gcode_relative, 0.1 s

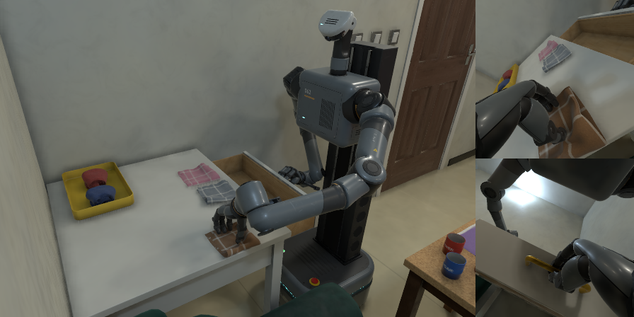R 212 -79 695, 94 27 -18, 19 -1 98, 0, tips 17 44 122, 24 54 124, 6 48 123, -13 48 120. L 630 207 798, 5 0 -100, -3 100 -1, 44, tips 17 -16 124, 26 -77 124, 6 -77 125, -15 -77 121. Base. Camera 1042 924 1477, -46 -76 -46, -86 51 0

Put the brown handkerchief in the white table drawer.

T2 G91 G1 X-2.5 Y6.5 Z0.0 A0.4 B-0.1 C-0.7 S44.0
